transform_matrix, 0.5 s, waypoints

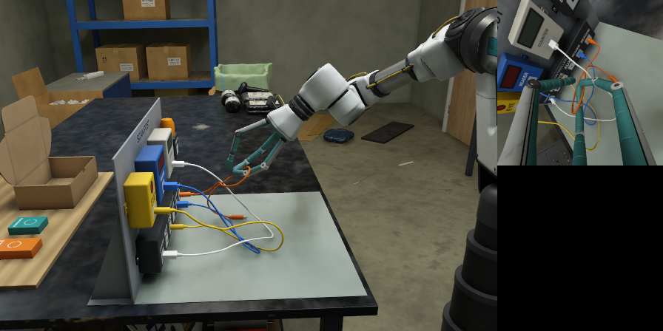R 577 -125 160, 71 2 -70, -69 -15 -71, 5, tips 0 -18 199, 5 1 197, -5 1 197. Camera 453 831 541, 9 -93 -36, -100 -9 -2
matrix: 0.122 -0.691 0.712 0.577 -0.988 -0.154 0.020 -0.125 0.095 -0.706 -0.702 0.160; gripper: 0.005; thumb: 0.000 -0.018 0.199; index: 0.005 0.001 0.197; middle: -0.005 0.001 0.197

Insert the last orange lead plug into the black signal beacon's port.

matrix: 0.122 -0.694 0.710 0.476 -0.988 -0.154 0.019 -0.090 0.096 -0.704 -0.704 0.072; gripper: 0.000; index: 0.000 0.000 0.196; middle: 0.000 0.000 0.196
